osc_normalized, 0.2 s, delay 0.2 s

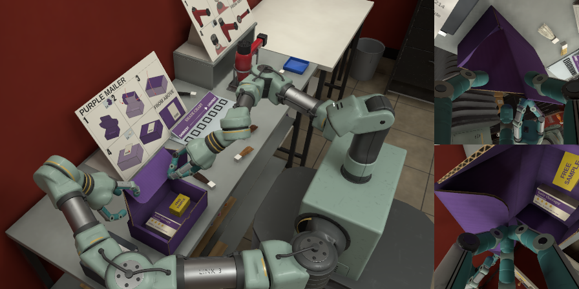R 496 78 991, 59 50 -63, -80 44 -41, 0, tips 0 -5 147, 5 4 148, -6 4 147. L 548 230 1006, -19 -54 -82, 96 -27 -4, 53, tips 0 34 147, 30 -17 146, -30 -17 147. Base. Camera 11 672 1849, 35 -62 -70, -87 -49 0

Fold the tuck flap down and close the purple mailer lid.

[-0.002, 0.001, 0.004, 0.000, 0.000, 0.000, 0.97, 0.000, -0.030, 0.017, 0.037, 0.022, 0.031, -0.043, 0.025, 0.028, -0.014, -0.041, -0.026, 0.000, 0.000, 0.000, 0.26, 0.000, 0.000, 0.000, 0.000, 0.000, 0.000, 0.000, 0.000, 0.000, 0.000, 0.000, 0.000]
